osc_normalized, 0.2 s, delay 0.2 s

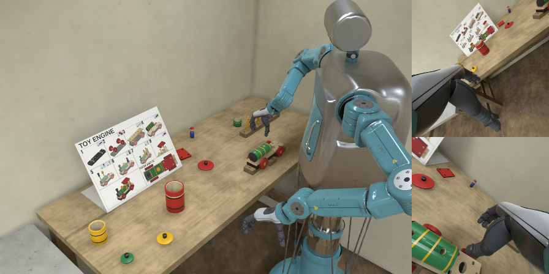R 292 -329 133, -2 0 -100, 75 -66 -1, 60, tips 15 9 125, 21 84 125, 4 84 125. L 285 375 176, 1 0 -100, -89 45 -1, 96, tips 15 12 123, 21 -106 124, 4 -106 125. Base. Camera 368 1275 1092, 9 -84 -53, -99 -10 -1

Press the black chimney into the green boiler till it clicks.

[-0.037, -0.282, 0.015, 0.002, 0.002, -0.090, -0.24, 0.000, 0.000, 0.000, 0.000, 0.000, 0.000, 0.000, 0.000, 0.000, 0.000, 0.000, 0.000, 0.000, 0.000, 0.000, -1.00, 0.000, 0.000, 0.000, 0.000, 0.000, 0.000, 0.000, 0.000, 0.000, 0.000, 0.000, 0.000]
